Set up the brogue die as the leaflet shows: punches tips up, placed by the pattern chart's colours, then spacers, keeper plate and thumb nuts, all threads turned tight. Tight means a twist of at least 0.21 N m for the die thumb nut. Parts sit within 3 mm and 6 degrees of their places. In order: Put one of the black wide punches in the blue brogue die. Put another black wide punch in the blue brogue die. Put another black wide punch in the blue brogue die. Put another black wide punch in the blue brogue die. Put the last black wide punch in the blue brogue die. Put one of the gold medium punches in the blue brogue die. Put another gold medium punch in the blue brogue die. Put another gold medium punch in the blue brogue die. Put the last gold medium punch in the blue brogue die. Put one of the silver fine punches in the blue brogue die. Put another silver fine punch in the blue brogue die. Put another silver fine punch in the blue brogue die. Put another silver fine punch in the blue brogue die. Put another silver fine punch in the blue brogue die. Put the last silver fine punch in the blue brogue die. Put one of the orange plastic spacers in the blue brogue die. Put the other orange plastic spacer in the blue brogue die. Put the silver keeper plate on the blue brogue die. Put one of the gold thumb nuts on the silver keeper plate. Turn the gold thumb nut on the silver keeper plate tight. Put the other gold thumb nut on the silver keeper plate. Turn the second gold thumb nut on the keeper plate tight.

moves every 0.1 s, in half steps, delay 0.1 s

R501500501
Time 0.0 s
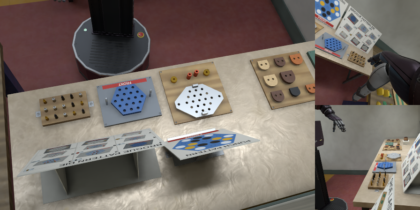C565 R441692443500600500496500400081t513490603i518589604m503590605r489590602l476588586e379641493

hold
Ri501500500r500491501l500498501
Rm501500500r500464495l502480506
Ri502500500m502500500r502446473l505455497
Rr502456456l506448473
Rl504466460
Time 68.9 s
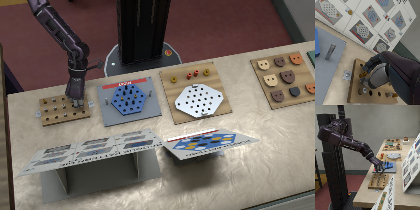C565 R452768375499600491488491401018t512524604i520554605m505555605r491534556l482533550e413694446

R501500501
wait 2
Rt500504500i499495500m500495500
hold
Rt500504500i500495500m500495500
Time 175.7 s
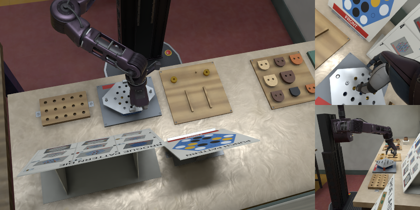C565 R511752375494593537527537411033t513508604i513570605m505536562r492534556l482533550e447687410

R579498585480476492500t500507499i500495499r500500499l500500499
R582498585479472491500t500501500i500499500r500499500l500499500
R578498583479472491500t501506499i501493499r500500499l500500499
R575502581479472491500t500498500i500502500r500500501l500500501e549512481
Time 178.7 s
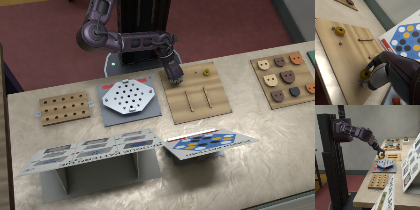C565 R543771407500600500567500426016t513519604i513559605m505536562r492534555l482533550e466705405

Rt500503500i500496500
Rt500504500i500501500
Ri500496499
Rt501510498i502489497m500500498r500500498l501500499
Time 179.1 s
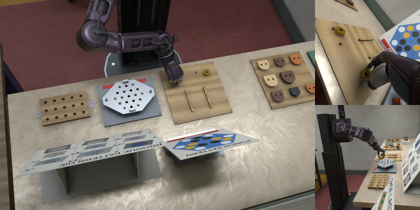C565 R543771407500600500567500426013t513521604i513558605m505536562r492534555l482533550e466705405

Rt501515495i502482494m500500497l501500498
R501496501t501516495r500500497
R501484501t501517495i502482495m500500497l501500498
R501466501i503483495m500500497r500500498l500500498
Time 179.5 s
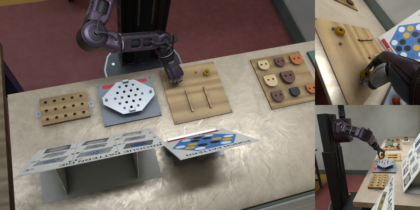C565 R543771407500600500567500426011t513522604i512556605m505536559r492534553l482533548e466704405

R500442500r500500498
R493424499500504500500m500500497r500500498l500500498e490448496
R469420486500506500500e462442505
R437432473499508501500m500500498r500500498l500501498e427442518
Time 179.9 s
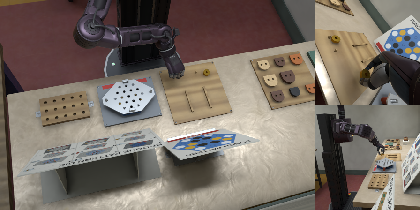C565 R542759406500600500566500425011t513522604i513555605m505536556r492533550l482533546e464698404

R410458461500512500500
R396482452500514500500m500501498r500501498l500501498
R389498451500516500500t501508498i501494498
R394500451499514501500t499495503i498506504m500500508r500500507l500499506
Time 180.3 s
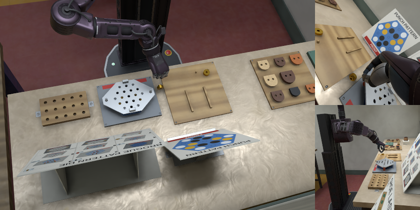C565 R523752398500600500559500419000t513534601i515543601m505537554r492534548l482534544e446690410

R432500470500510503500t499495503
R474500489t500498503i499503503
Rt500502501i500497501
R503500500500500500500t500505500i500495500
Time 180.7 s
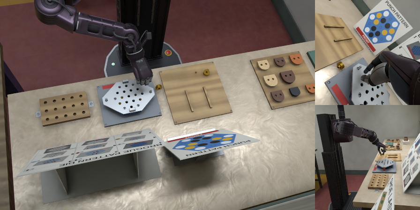C565 R512752393500600500555500416000t512531605i513548606m505536562r492534555l482533550e434690419

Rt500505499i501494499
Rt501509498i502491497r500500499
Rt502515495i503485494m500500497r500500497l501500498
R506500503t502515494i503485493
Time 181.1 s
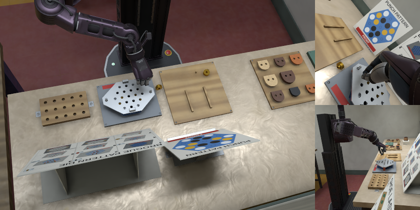C565 R511752393500600500555500416000t513535604i514543605m505537562r492534555l482533550e433690419

R519500507t501505497i501495497m500500499r500500499
R534500513499502501500t500490500i499511501m500500502r500500502l500500501
R556500520495508509500t500482500i498519501m500500503r500500502
R566510524493516516500i499517501e601506439
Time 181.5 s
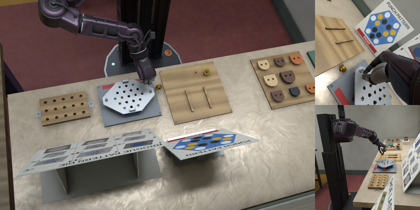C565 R516752394499600499554500416000t512532604i514547605m505537561r492534554l482533549e436690417

R567530526491522521500l500500501e632498432
R553548520488526524500
R533554512488524524500
R513550504490518519500e634440476
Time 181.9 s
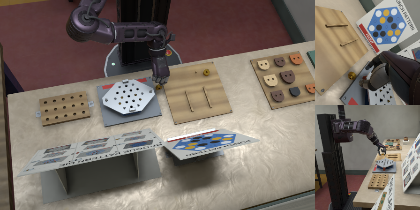C565 R527759398484599494540501408018t512518604i513561606m505537562r492534555l482533550e460690404

R503538500493510510500i500499499e588458490
R499526501e544486498
R500514503
hold
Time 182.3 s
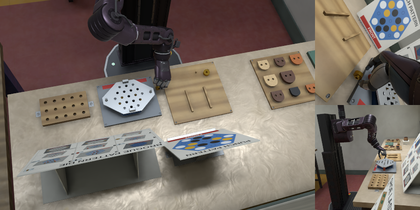C565 R527766398477597492534500406018t512517604i513560605m505537562r492534555l482533550e479683401

hold
R503506503500504500500
R503514503500506500500e520502500
R503518503e523500500
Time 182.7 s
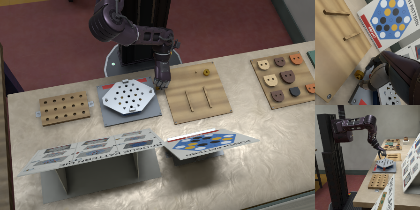C565 R527767398477597492533500405018t512517604i513560605m505537562r492534555l482533550e480683401

R501518501e520498500
R501518501
R500518503
R500512503
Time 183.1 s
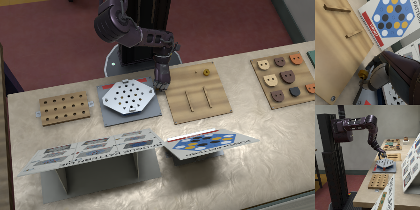C565 R528771398477597492532500405018t512517604i513560605m505537562r492534555l482533550e483684401

R501504501
hold
Rt501504500i500496500
hold
Rt500504500
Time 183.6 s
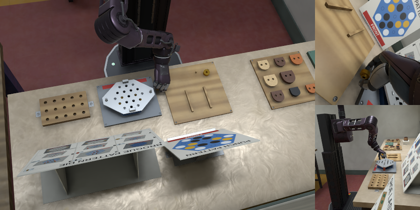C565 R528772398477597492532500405018t512518604i513560605m505537562r492534555l482533550e484685401

Rt500504500i500497500
Ri500497500
Rt500503500i500496500
Rt500503500i500496500
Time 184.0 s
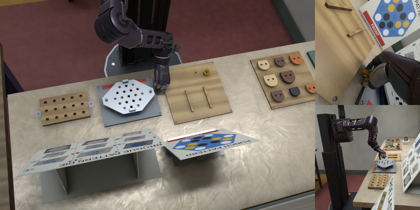C565 R528772398477597492532500405010t513523604i513555605m505537562r492534555l482533550e484685401

Rt500503500i500496500
Rt500503500i500496500
Rt500503500i500496500
Rt500502500i500499500
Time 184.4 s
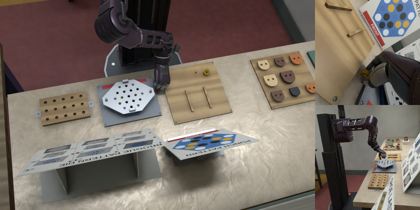C565 R528772398477597492532500405005t513526604i513551605m505537562r492534555l482533550e484685401

Rt500503499i500496499
Rt501504498i501495498m500500497r500500498l500500498
R501490501
R503480503500504500500t500505499i501495499r500500497
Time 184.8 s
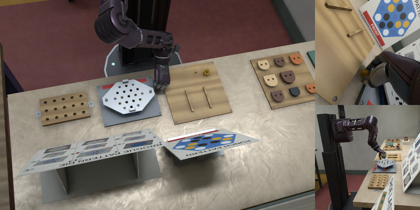C565 R527772398477597492532500405003t513527604i513549605m506537561r492534554l482533549e484685401

R509468503500514494500t500506499m500500497l500500498e511470503
R520466502500524489500r500500498e523460502
R538472504501532484500m500500497r500501498l501500498e547464506
R551484505503536483500i500494498l501501498e564468509
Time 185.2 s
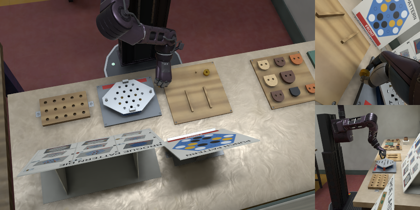C565 R530767398482598495521499402003t513528604i514549606m506537558r492534552l482533547e485680401

R554494505503538483500i501494498e565482510
R550498503501538482500t501506499i501493498m500500499r499501499l500501499e548502508
R540504505501534482500t500508498i501492497m500501498r499501498l500501499e530520504
R530510504500530483500t501509497i501491497m500500498l500500498
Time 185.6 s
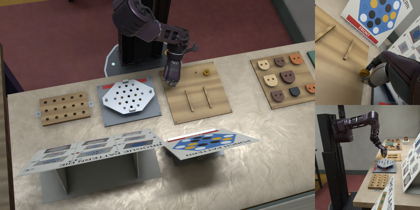C565 R541766399494600500495499400003t513528604i513549605m506537556r492535550l482534545e497677403

R518514504500520489500t501511497m500500498r500501498l500500498
R509516503i502491497m500500498l500500499
R503510503t501507498i501494498l500501499
Rt501504499i501496499m499500500l500501500
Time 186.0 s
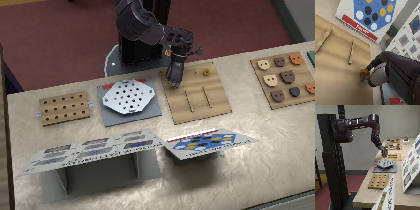C565 R544768399500600500483500401002t513529604i514548605m506537553r492536548l482534543e500681403

Rm500500502r500500501l500500501
hold
Rm500500502r500499502l501499502
hold
hold
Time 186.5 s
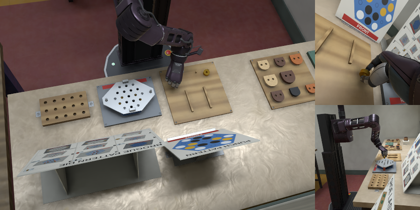C565 R544769399500600500483500401003t513528604i514549605m505537556r492535550l482534545e500682403

R500500500
hold
hold
R501498501
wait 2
R501502501
R501504501
R500506503
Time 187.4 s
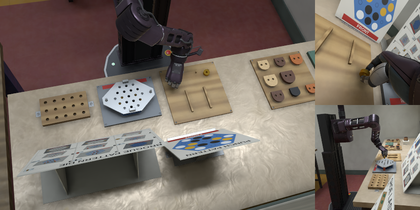C565 R544769399500600500483500401003t513528604i514549605m505537556r492535550l482534545e500682403

R500506503t500503499i500496499
Rt500501500i500499500
Rt500499500i500501500
Rt500497500i500503500
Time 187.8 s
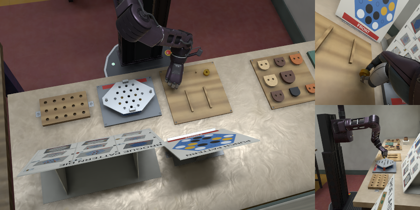C565 R544770399500600500483500401004t513527604i514550606m505537556r492535550l482534545e500683403

Rt500495500i500505500
Rt500484500i500516500m500500502r500500502l500500501
Rt500488500i499514500
hold
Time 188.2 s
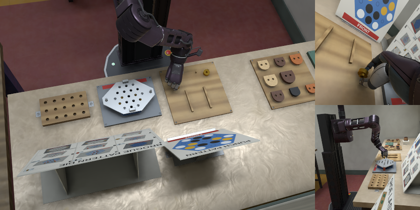C565 R544770399500600500483500401018t513518605i514559606m505537557r492535551l482534546e500683403

R501500501m500500504r500500502l500500501
Rm500500504l500500501
Rm500499504l500500501
Rr500500502l500500501
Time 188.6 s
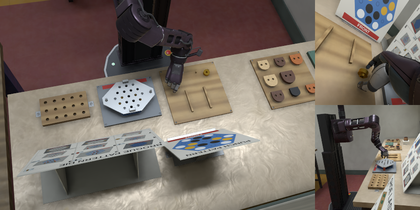C565 R544770399500600500483500401026t513513604i513566606m505537561r492535553l482534547e500683403

Rl500500501
Rl500500501
R500498503r500499501l500500501
R500496503504490496500
R499494501507480490500l500500501
R499494499510472487500
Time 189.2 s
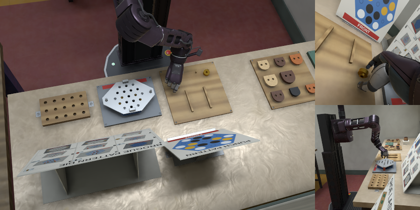C565 R544770399501600501486501401026t513513604i513566606m505536562r492534555l482534548e499683403

R499494499510470484500l501499501
R500494500511468483500l501499501
R499494501511468483500e431510497
R500494500512468484500e424518499
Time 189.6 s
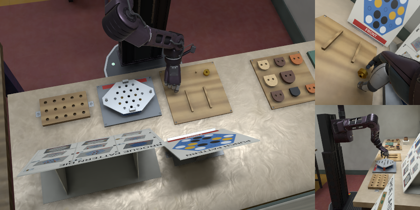C565 R544769399510599509506508401026t513513604i513566606m505536562r492534555l482533550e488681401

R499494499512468484500e418522502
R499492499512466481500e421528507
R499494499512466481500e428520508
R500492500512464481500e439516511
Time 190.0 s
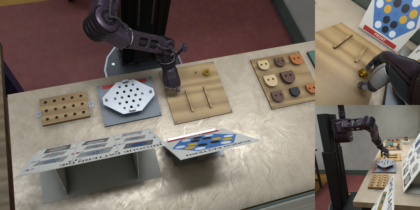C565 R544768399518596521530515406026t513513604i513566606m505536562r492534555l482533550e473685402

R501494499512464481500
R500496500512464481500
R500494497512466481500
R500494500511470486500e492492503
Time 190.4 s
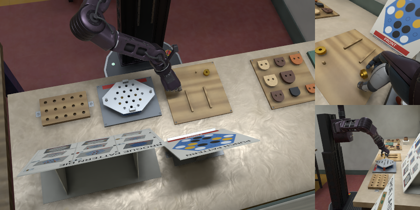C565 R544767399523591534554517418026t513513604i513566606m505536562r492534555l482533550e464686403

R501494501510474487500e503490500
R501496504510476490500e525468497
R503496497504482490500
R504498496504484490500e483524503
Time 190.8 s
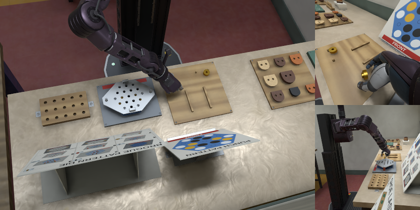C565 R543766399523586545570517431026t513513604i513566606m505536562r492534555l482533550e466682403

R501496499505484491500
R497496503508482491500
R499496501507478490500
R503498500510472487500
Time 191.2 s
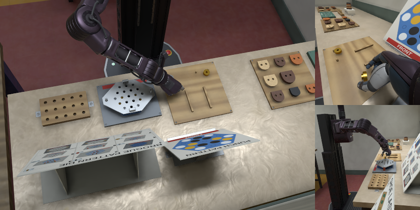C565 R544765398523583551578515440026t513513604i513566606m505536562r492534555l482533550e460690404

R503498500511468483500
R501498499511466483500
R501498499511468483500
R504498499510470484500
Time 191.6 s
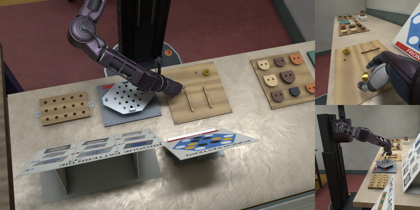C565 R544764398520577561590510458026t513513604i513566606m505536562r492534555l482533550e458704407

R504498499510470484500
R504500499511470486500
R503500500508478489500
R503502500
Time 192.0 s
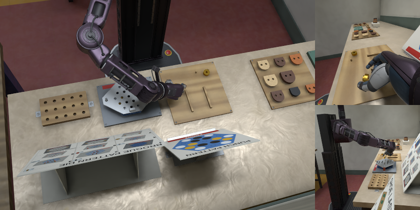C565 R544764398514570570598502479026t513513604i513566606m505536562r492534555l482533550e464712407

hold
hold
hold
R506508503499502501500
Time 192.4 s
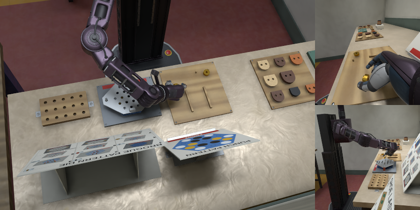C565 R544764398513568572599500483026t513513604i513566606m505536562r492534555l482533550e466714407

R509516503499504501500
R507520501
R504520501
R501520501e509506503
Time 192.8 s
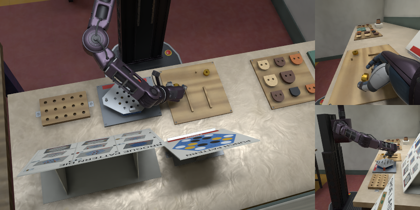C565 R545767398513568572598500481026t513513604i513566606m505536562r492534555l482533550e467715407

R500520503e510508501
R500512503e504504501
hold
R501500501
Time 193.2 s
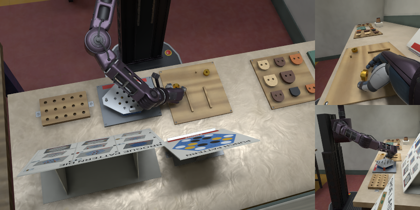C565 R545771398513568572598500481026t513513604i513566606m505536562r492534555l482533550e469717408

Rt500505500i500494500
hold
Rt500505500i500494500
Rt500504500i500494500
Rt500504500i500494500
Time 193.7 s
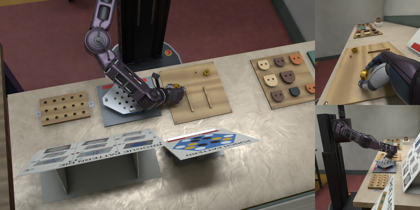C565 R545771398513569572598500481019t513517604i513560606m505536562r492534555l482533550e469717408

Rt500504500i500494500
Rt499504500i500493500
Rt500503500i501495499
Rt501509498i502489497m500500498r500500499l500500499
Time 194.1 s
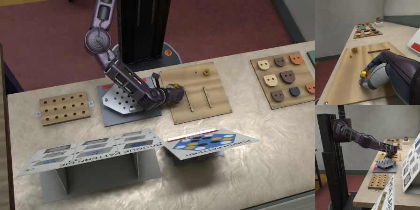C565 R545771398513569572598500481013t513520605i513556606m505536562r492534555l482533550e469717407

Rt502517495i503483493m500500497r500500497l500500498
Rt502519494i503483493
R501496501t502521494i503481493m500500497l501500498
R501494501t502520494m500500497r500500498l501500498
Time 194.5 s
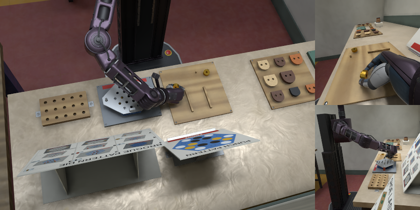C565 R545771398513569572598500481012t513521604i514553605m505536560r492534553l482533548e469717408

R501490504489500500500r500500498
R501488504477498503500m500500497r500500498l500500498
R500486506468498505500
R500484506465498505500t503519494m500500497r500500498l500500498
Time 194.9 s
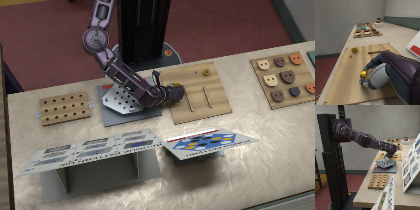C565 R545770398513573567598500482011t512521604i516554606m505536557r492534551l483533546e467715407

R502484507465498505500
R503482506463498506500e483452492
R503482506462498505500t504519495m500501499r500501498l500501499e487444490
R502480507460498504500e489442492
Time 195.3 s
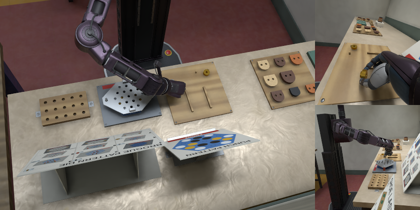C565 R545767398509588547599499483011t512521604i516554606m505536554r492533549l482533544e462707406

R502478507459498505500e493442493
R502478507461498506500e498434493
R500478508461498506500e507430493
R499482510459496505500t503519494i500481493r499501499l500501499e504448496
